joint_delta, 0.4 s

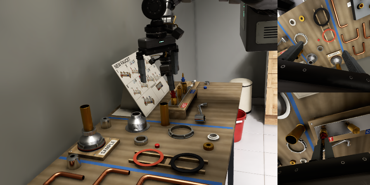R joints 97 2 -124 102 -54 7 14, 433 -51 141, -11 1 -99, -11 -99 0, 7. L joints 123 51 -118 133 -75 13 125, 399 330 316, 1 0 -100, 69 72 0, 110. Torso joints 880. Base. Camera 207 1145 553, 29 -90 -33, -96 -28 -10

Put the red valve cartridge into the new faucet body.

R473495487475508492483493 L499497500491500503494500 T499 B500500500
